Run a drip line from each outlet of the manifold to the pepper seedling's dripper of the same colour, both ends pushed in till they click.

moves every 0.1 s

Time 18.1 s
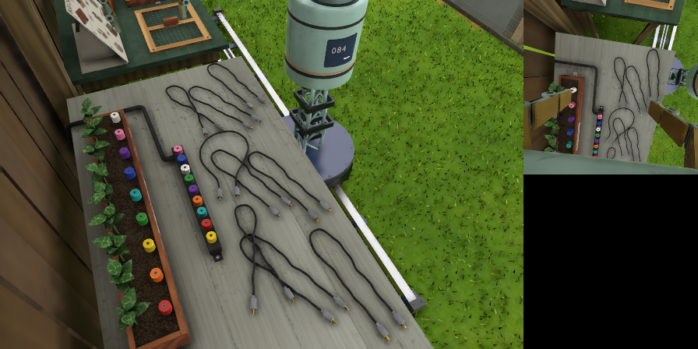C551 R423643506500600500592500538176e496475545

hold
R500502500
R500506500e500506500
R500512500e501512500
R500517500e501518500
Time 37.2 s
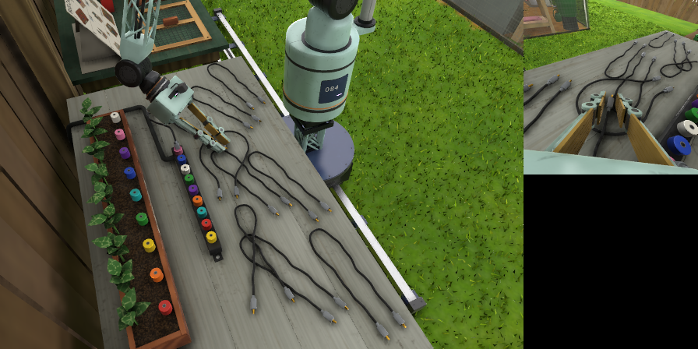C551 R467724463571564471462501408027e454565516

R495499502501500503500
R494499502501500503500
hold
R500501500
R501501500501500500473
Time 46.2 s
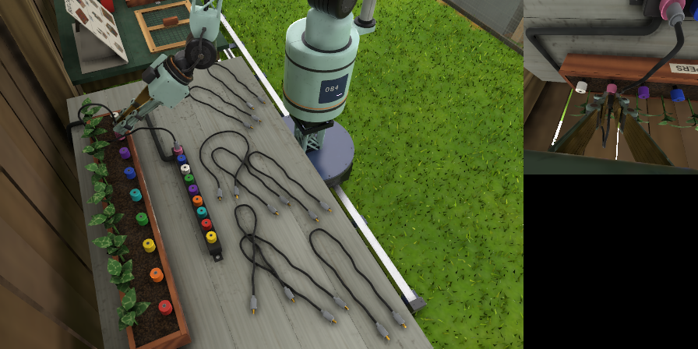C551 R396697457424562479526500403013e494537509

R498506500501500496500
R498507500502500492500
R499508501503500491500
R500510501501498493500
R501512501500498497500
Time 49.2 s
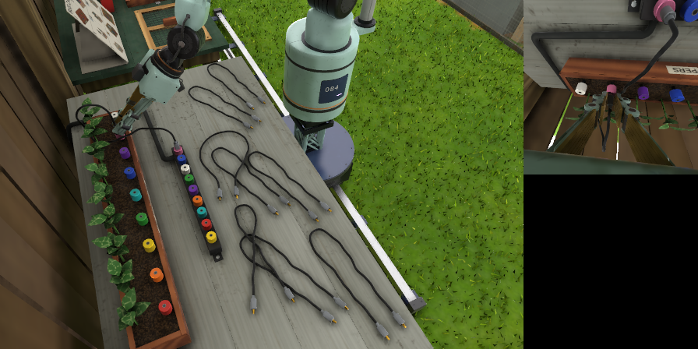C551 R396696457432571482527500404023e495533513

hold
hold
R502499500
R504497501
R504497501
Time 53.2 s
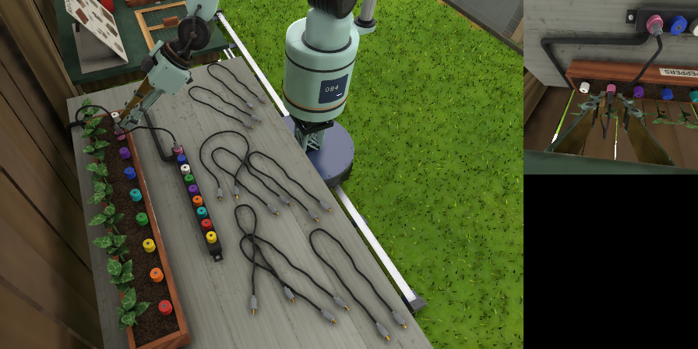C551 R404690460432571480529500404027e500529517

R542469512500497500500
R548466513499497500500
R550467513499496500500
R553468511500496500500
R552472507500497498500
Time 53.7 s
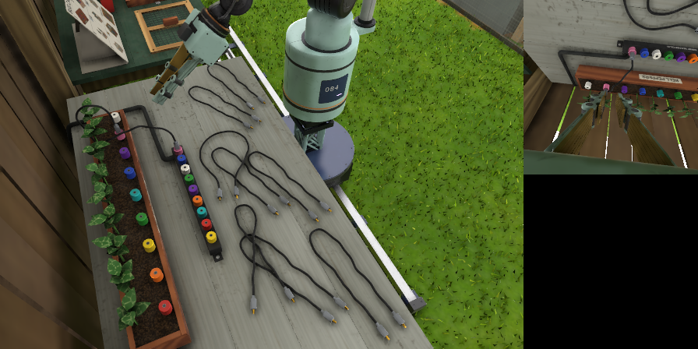C551 R431672465433569473536499407027e524513533

R547479501499501495500
R540486497498505492500
R531492494498507490500
R524496493497509489500
R520498490496509488500
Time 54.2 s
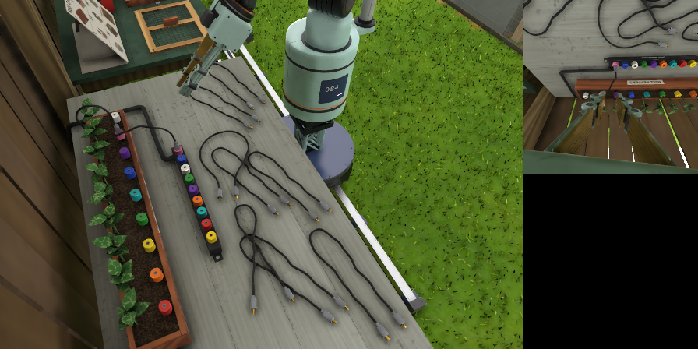C551 R450665463440577477523489403026e539507542

R519500489496509488500
R517501488495509488500
R516503487495509488500
R515503486495509487500
R514505485494509487500
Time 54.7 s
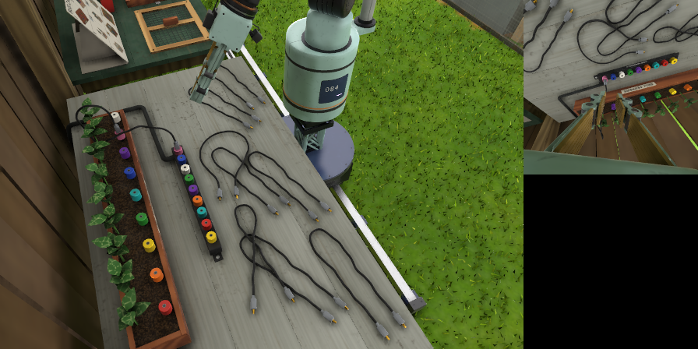C551 R459666456454586479502477403027e541506542

R513506484494510487500
R512506484494510487500
R510508484494509487500
R509508484494510487516
R508509483494510486500
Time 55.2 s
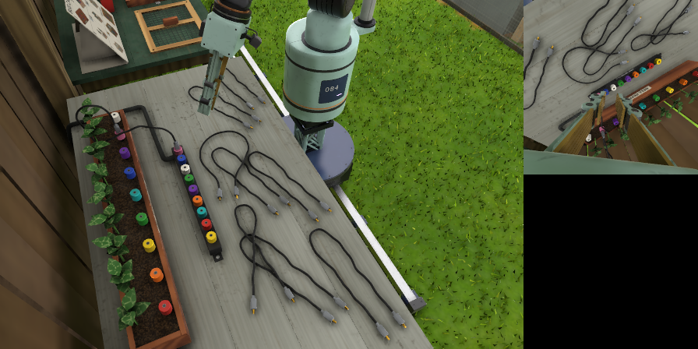C551 R465670448470593477476470408027e537508538

R508509483494510485500
R506510483493510485500
R506511484493511485500
R504511484492511484500
R504511485492511483500
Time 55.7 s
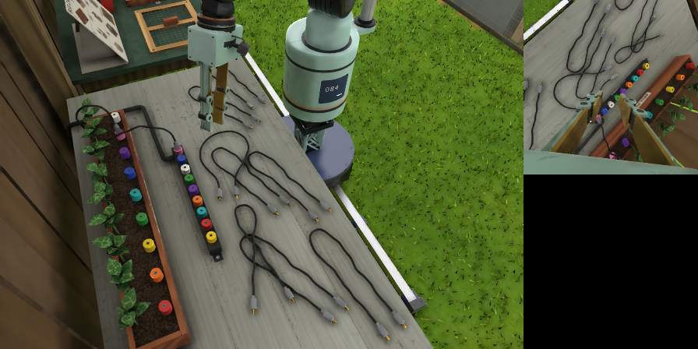C551 R468675439491595470449470420043e528512532

R502513486491511483500
R501513486490511483500
R501513487490512483500
R500514488489512483500
R500515489489512483500
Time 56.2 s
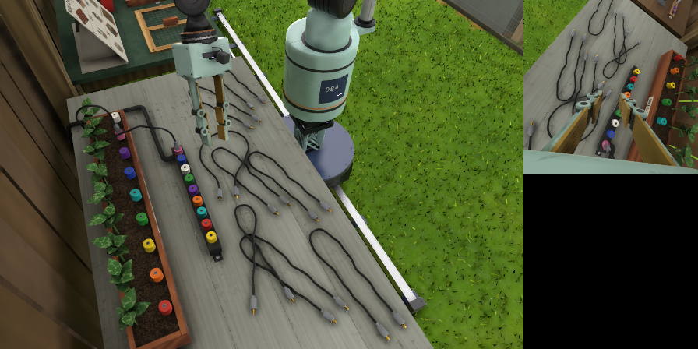C551 R468683431510588454424477439043e514518527

R499516491488513483500
R499517491487514483500
R499518492487515484500
R499519493488515486500
R500522494489515488500
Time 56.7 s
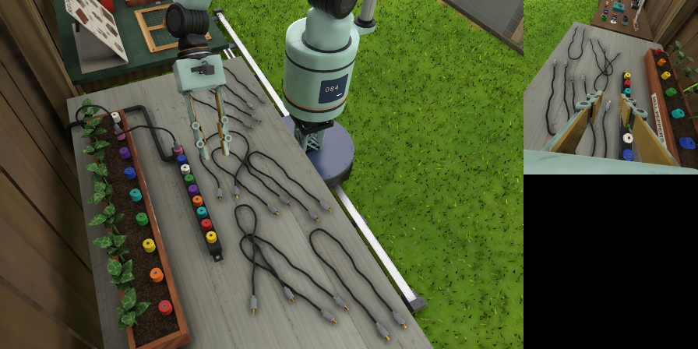C551 R468692426517571432406491467043e498527522

R500528493490514490500
R499534492493512492500
R499534493497508494500
R500530495
R500521497501500498500
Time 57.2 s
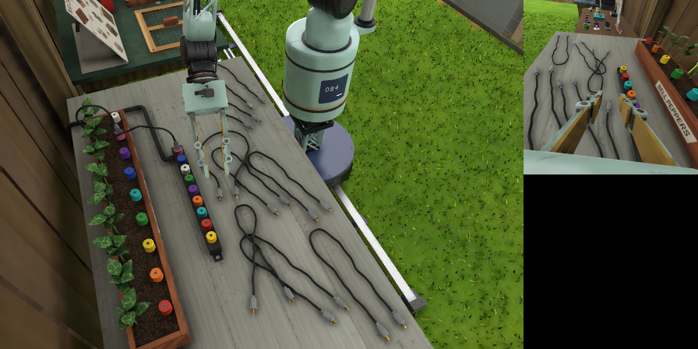C551 R468709423514564424402499482043e484541511

R500512498
hold
R501501500
hold
hold
hold
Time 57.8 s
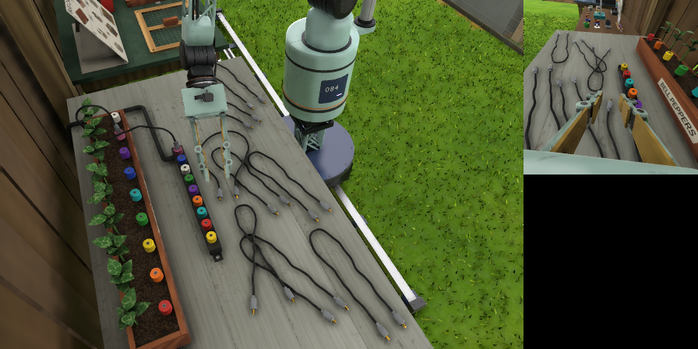C551 R468711422515564425402500481042e482544509

R500502499500500500493
R499511495
R499521491500499500500
R500525492
R501521495499499501500
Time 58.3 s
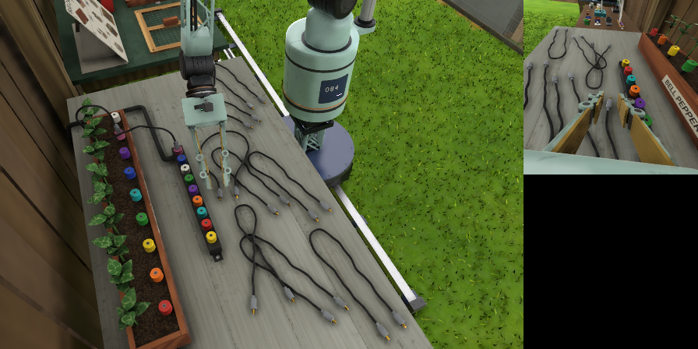C551 R467718419516564425402501480036e478550504

R501516497
R500511498
R500505499
R500502499
hold
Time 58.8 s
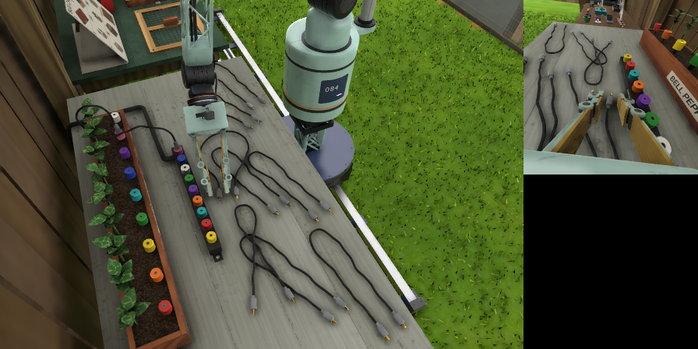C551 R468724418516564425402500480036e475555501

hold
hold
R500500500501500500464
hold
R500499500500500500500
hold
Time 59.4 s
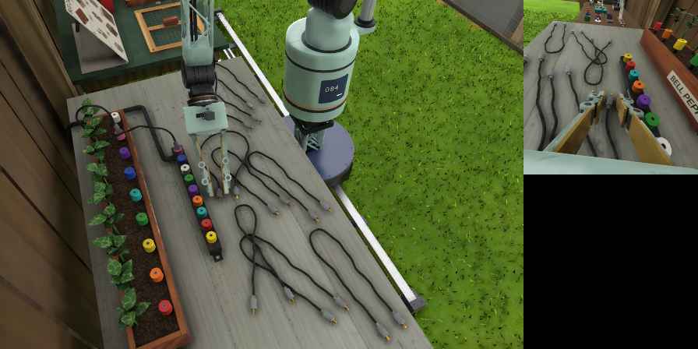C551 R468724418515564425402500480025e476554501

hold
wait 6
R500501500
hold
hold
R499490500499500501500
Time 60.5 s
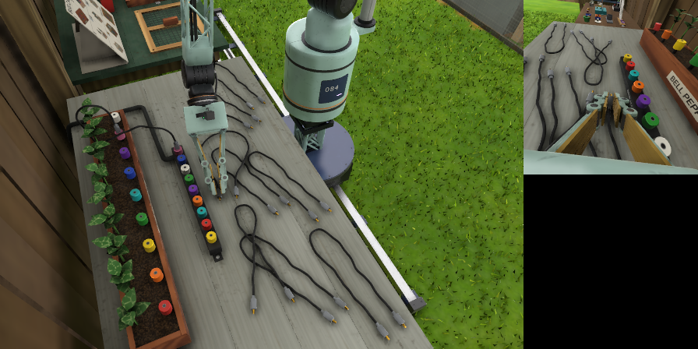C551 R468723418516564425402500480012e476555501

R498478501499499502500
R496470501501495503500
R492472499504490503500
R491477498507486504500
R491482498509485506500
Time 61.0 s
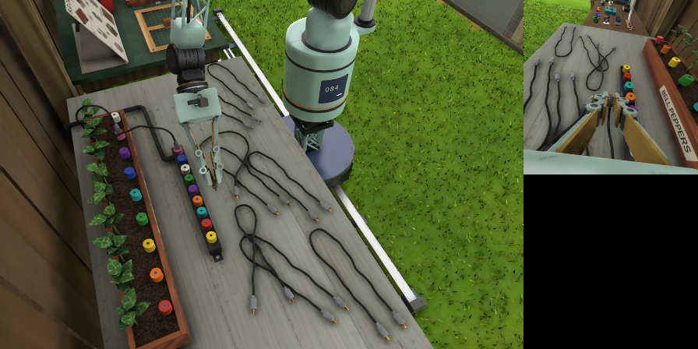C551 R465710418521568430406495467012e482544509

R491486497510486509500
R492486497510487510500
R493486497511487512500
R493487497511487513500
R494488496511488514500
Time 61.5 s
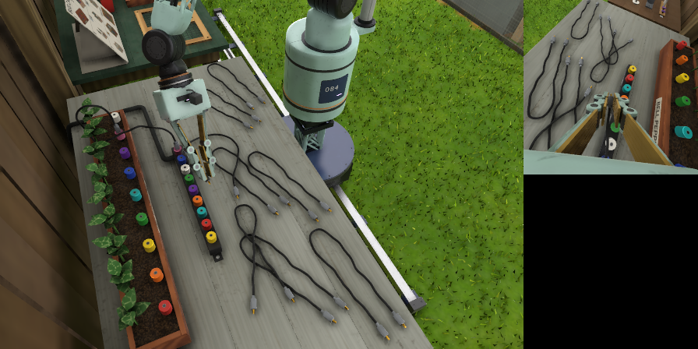C551 R460702417523584452420488442012e492537509

R494490496511489514500
R496490497512489515500
R496492497512489516500
R497494496511489516500
R497495497511490516500
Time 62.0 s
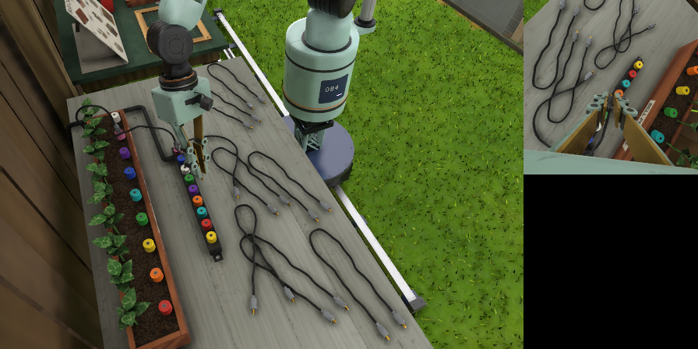C551 R457697415507596474438483423012e504534504

R498496497511490517500
R499497497511490517500
R499498497512490518500
R499500498512490518500
R501502499511490518500
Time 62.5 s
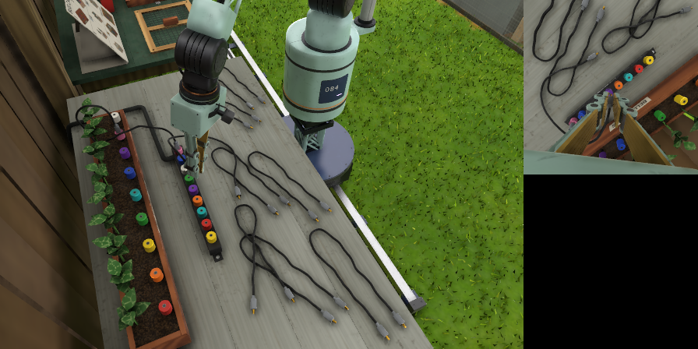C551 R455695414481598493460485410012e516534496

R501504499511490519500
R502505499511490520500
R503507499511489520500
R503508500510489519500
R503509501508490518500
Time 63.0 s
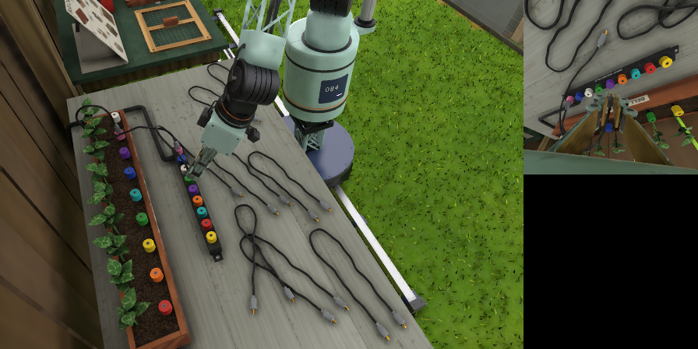C551 R456698413449586503483493402012e528538485

R502512501507492515500
R501514502506494511500
R500512502504496506500
R500509502
R500505501
